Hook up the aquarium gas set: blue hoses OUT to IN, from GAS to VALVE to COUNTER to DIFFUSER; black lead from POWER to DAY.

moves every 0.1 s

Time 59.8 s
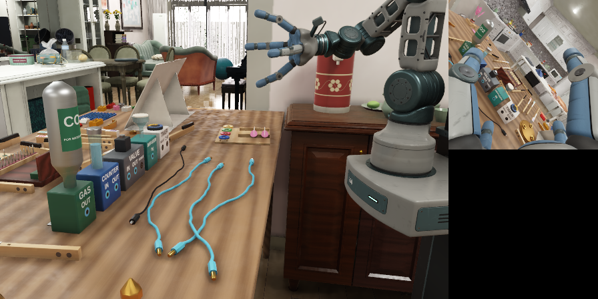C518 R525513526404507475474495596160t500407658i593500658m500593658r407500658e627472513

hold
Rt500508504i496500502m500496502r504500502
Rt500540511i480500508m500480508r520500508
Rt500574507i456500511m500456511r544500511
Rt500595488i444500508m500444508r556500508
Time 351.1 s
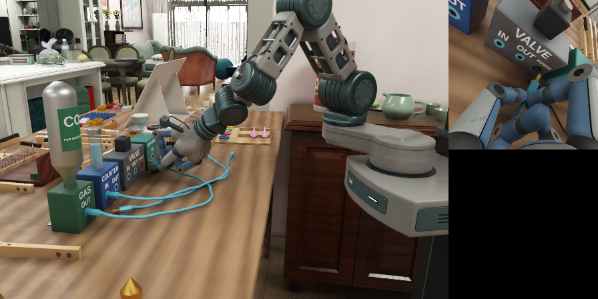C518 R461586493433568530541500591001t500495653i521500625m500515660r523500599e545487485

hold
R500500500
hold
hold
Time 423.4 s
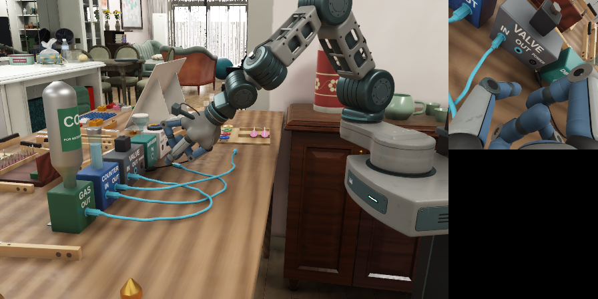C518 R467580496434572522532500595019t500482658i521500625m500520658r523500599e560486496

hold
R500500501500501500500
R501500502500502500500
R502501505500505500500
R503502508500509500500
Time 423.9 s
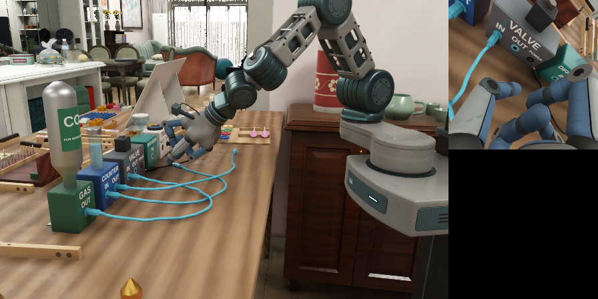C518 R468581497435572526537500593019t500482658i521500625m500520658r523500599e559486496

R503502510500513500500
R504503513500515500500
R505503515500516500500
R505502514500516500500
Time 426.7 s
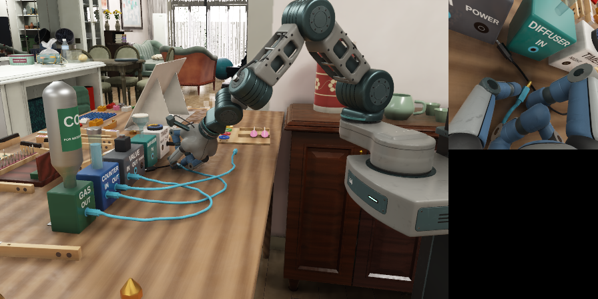C518 R469591515447571546565500576019t500482658i521500625m500520658r523500599e550495494

hold
hold
hold
Rm500498499
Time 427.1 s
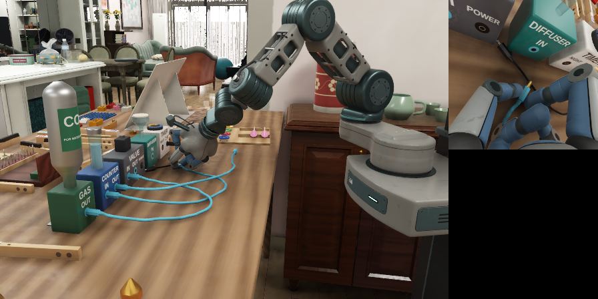C518 R469591515447571546565500576010t500486658i521500625m500515658r523500599e550495494

Rt500502499m500497499
Rm500496499
Rt500503499m500495498
Rm500495498
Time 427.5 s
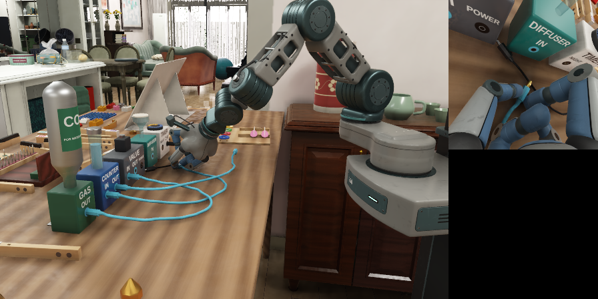C518 R469591515447571546565500576009t500486658i521500625m500514658r523500599e550495494

Rm500495498
Rm500495497
hold
hold
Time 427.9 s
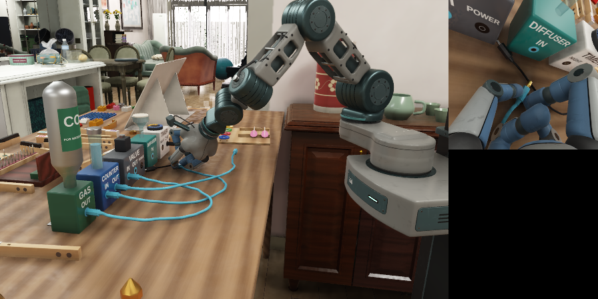C518 R469591515447571546565500576008t500486658i521500625m500513657r523500599e550495494

R501500501500501500500
R503500502500502500500
R506500503500505500500
R510500505500509500500
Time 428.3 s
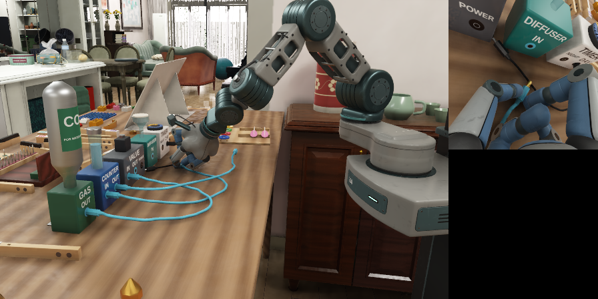C518 R471591516449571548569500572007t500486658i521500625m500513657r523500599e550495493

R514500508500512500500
R517500510501515500500
R519500511501517500500
R520500510500517500500
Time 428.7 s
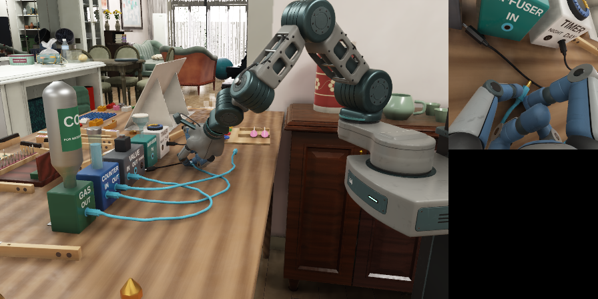C518 R478591520461571558583500556007t500486658i521500625m500512657r523500599e549495491

R522500510500517500500
R523500510500517500500
R524501509500517499500
R524501508501516499500
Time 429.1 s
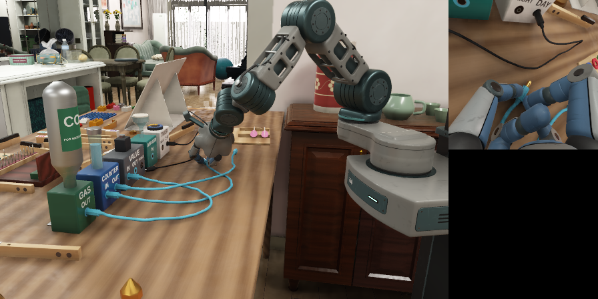C518 R489591525476571566594501534007t500486658i521500625m500512656r523500599e549496490

R521500507501514499500
R516500506500511500500
R510501504500507500500
R506501502500504500500
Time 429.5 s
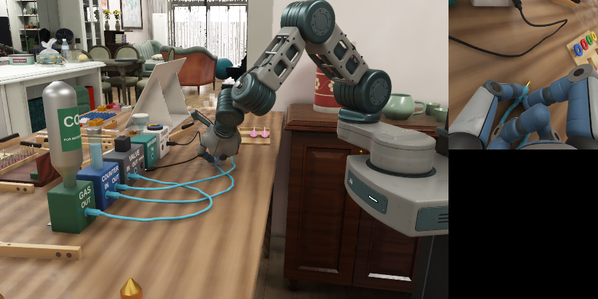C518 R495591527485571569598501521006t500486658i521500625m500512656r523500599e549496490

hold
Rt500500499m500504502
R500501501500500499500m500506504
Rm500506504
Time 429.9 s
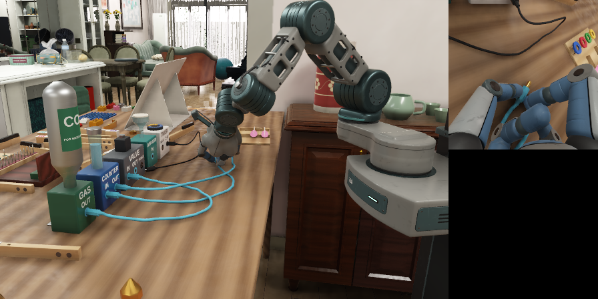C518 R495591527486571569598500520011t500486657i521500625m500516659r523500599e548496490

Rm500505503
Rt500500501m500499499
Rt500496501m500506500
hold
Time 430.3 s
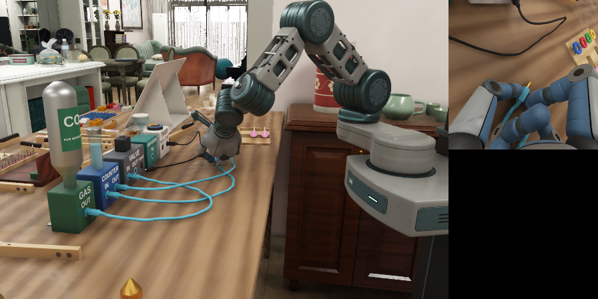C518 R495591527486571569598500520016t500484658i521500625m500519659r523500599e548496490

Rm500506500
Rm500506499
Rm500503499
Rm500498498
Rm500496499
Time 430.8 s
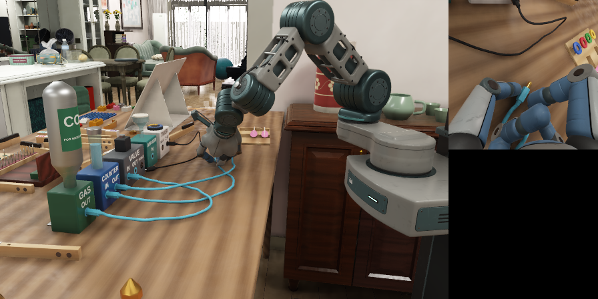C518 R495591527486571569598500520023t500482658i521500625m500524658r523500599e548496490

hold
hold
Rm500499500
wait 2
R500498500
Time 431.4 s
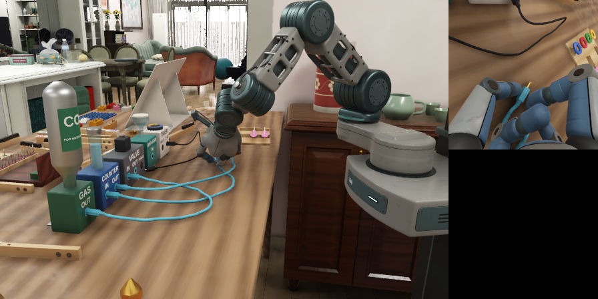C518 R495591527486571569598500520019t500482658i521500625m500520658r523500599e548496490

R500496500
R499492503
R497489507500500499500
R494487516500500498500
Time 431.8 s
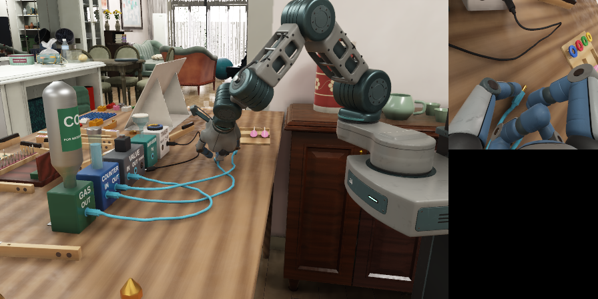C518 R494588529487571569598499520019t500482658i521500625m500520658r523500599e549495491

R490486524501500496500
R486488534501500495500
R484491540501500494500
R483494543501500494500
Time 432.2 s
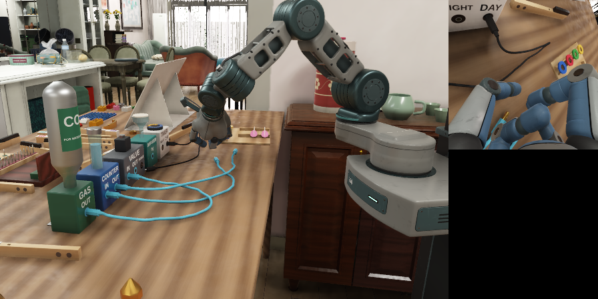C518 R488583544493571570598491520019t500482658i521500625m500520658r523500599e545494497

R483496542502500494500e483512518
R485498540502500494500
R487500537502500495500
R488501530501499496500
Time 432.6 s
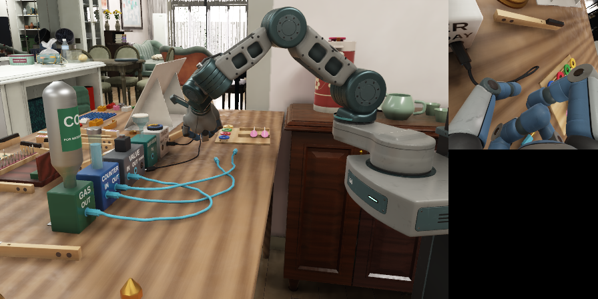C518 R482582560499570571597482519019t500482658i521500625m500520658r523500599e537499505

R491501524501499497500
R494500516501500498500
R497500509
hold
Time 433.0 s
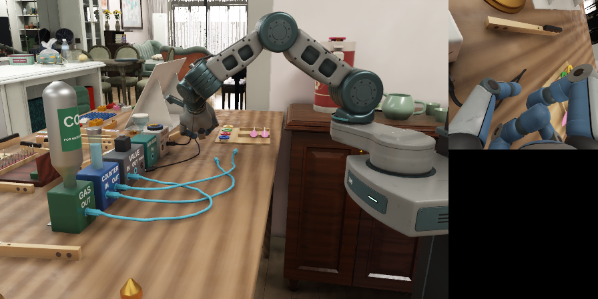C518 R480583566501570572596479519019t500482658i521500625m500520658r523500599e533502508

hold
hold
hold
R500502500
R500504500
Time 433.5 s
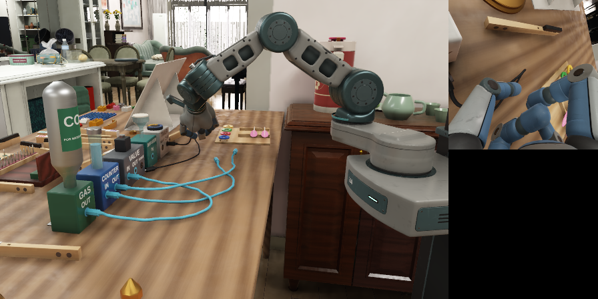C518 R480583566501570572596480519019t500482658i521500625m500520658r523500599e533502508

R500509501
R501514501
R501515503
R500514506
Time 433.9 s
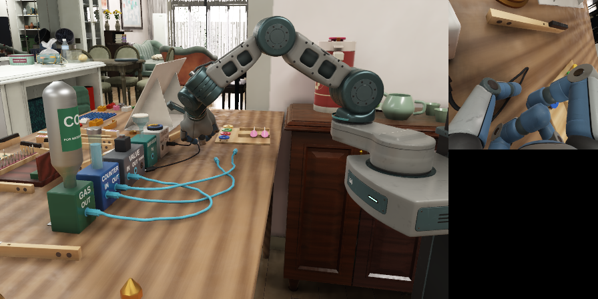C518 R480588567501570572596479519019t500482658i521500625m500520658r523500599e532504508

R501509512
R501505517
R502502520
R502501522
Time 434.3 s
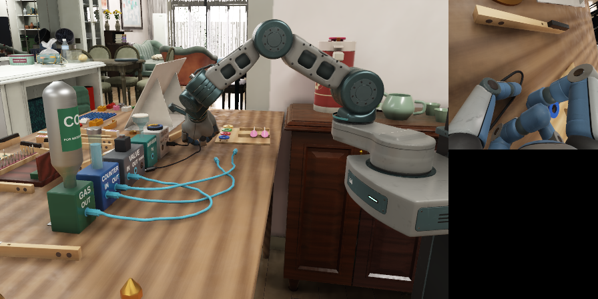C518 R481591574501570572596479519019t500482658i521500625m500520658r523500599e531506512

R501500524
R500500525
R500500526
R501499526
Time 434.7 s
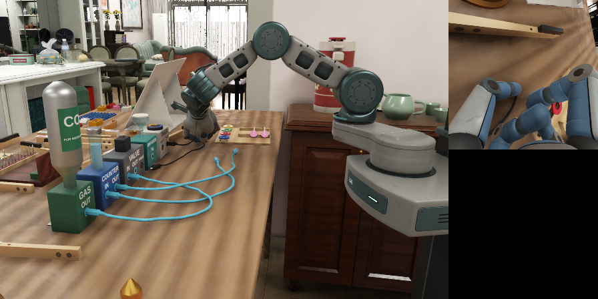C518 R481591585501570572596479519019t500482658i521500625m500520658r523500599e531507518

R501499526
R501500526
R501501526
R503501526
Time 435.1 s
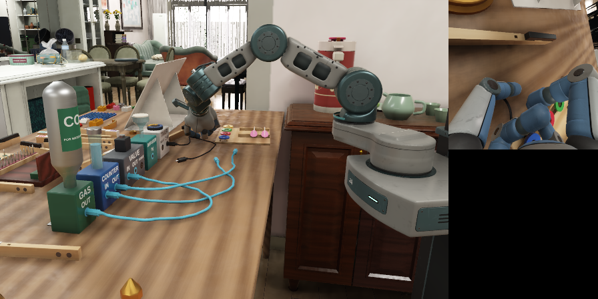C518 R481590595501570572596479519019t500482658i521500625m500520658r523500599e531509523

R500501518
R499500508
hold
hold
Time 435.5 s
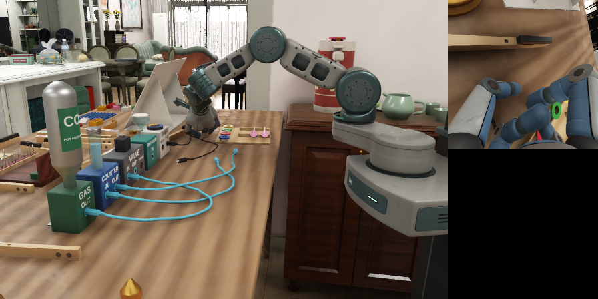C518 R481591599501570572596479519019t500482658i521500625m500520658r523500599e531510526

Rt500499500
hold
hold
R500497500
R500494500e503500500
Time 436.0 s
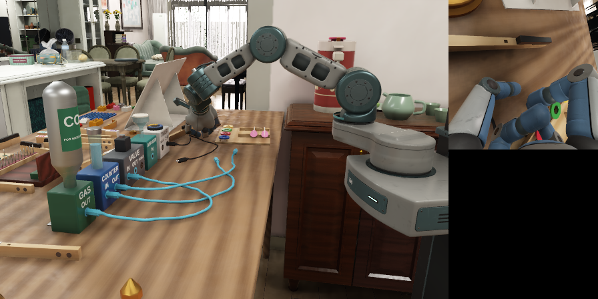C518 R481590599501570572596479519020t500482658i521500625m500520658r523500599e531510526

R500487498
R501481497
R502475492
R505474486500500501500t500501500
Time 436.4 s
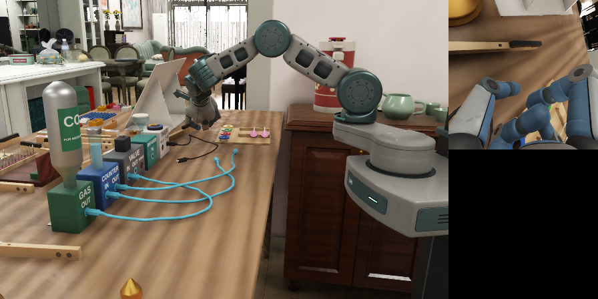C518 R482581597500570572596480519020t500482658i521500625m500520658r523500599e533506525

R510477476499501503500
R516482466499502504500
R520488458499502505500
R522492453499502506500
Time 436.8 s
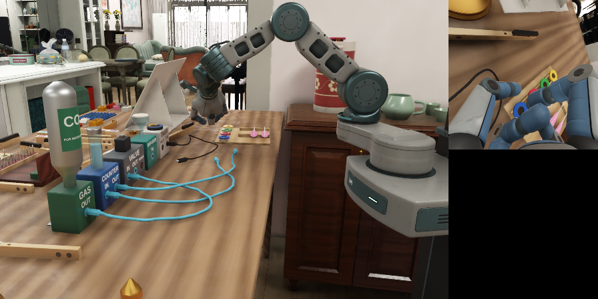C518 R488575582497570571597487518019t500482658i521500625m500520658r523500599e543496518

R524496452499503506500
R523500452499503505500e525489480
R521505454499504504500e518493480
R521508457499505504500e513496481
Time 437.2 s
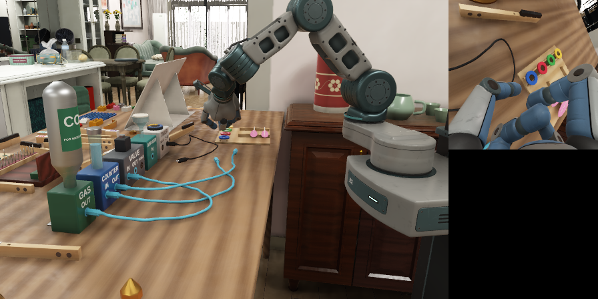C518 R498575562494571570599495514019t500483658i521500625m500520658r523500599e553490510

R519511458499505503500e509497481
R519511461499505502500
R516510466499504502500
R512508472499503501500
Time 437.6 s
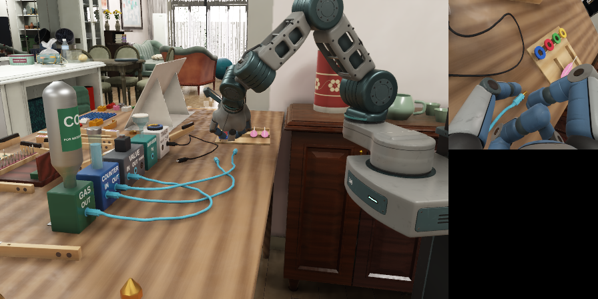C518 R505579547495571570600499508019t500483658i521500625m500520658r523500599e557488502

R509505482500502501500
R504503490500502500500
R502502496
R500501499
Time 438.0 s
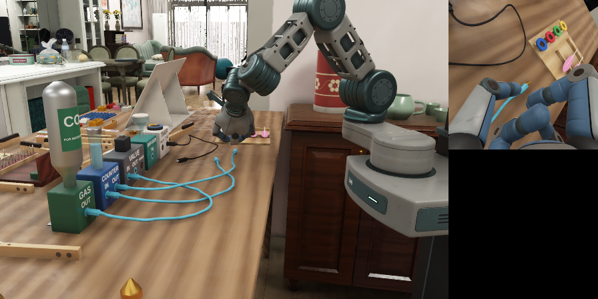C518 R507580543496571570600500506019t500483658i521500625m500520658r523500599e557489499

hold
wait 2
R501500501 B500500501
B500500502
B500500503
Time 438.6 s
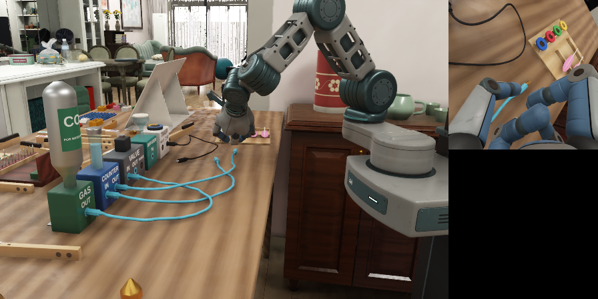C518 R507581543496571570600499506019t500483658i521500625m500520658r523500599e557489500

R500500501 B500500505
R501500502500501500500 B500500506
R502500503 B500500507
R502500504500501500500 B500500507
